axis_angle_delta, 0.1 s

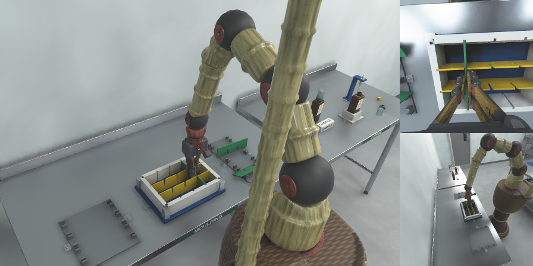R 551 37 57, 0 0 -100, -19 98 0, 3. Base. Camera -391 543 1052, 70 -39 -59, -44 -89 6

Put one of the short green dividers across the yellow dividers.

position: -0.1 0.0 -0.1; rotation: -0.87 0.49 0.01 0.1; gripper: 1.8
base: 0.0 0.0 0.0
